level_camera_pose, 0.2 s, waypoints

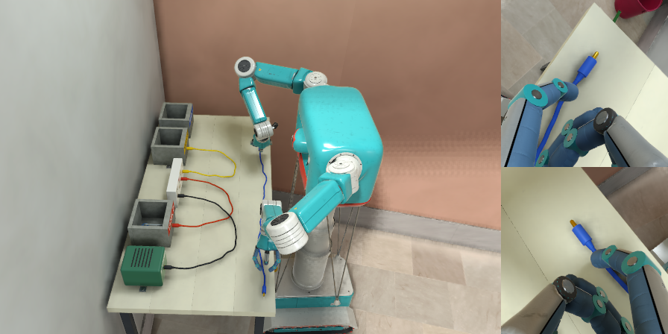R 88 1303 1580, -1 84 55, 2 55 -84, 0, tips 0 23 80, 17 0 123, 0 -6 96, -17 0 123. L 94 1302 895, -5 84 -55, -9 -55 -83, 0, tips 0 -23 79, 17 0 123, 0 6 96, -17 0 123. Base. Camera 1373, 2 67 74, 100 -3 0
R522826645499584555502555416000t500500500i500500500m500500500r500500500 L524825474495584445491445417000t500500500i500500500m500500500r500500500 B500500500

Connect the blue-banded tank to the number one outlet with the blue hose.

R522828645499584555502555416000t500500506i500500499m500492487 L524827474495584446492446416000t500500506m500507487
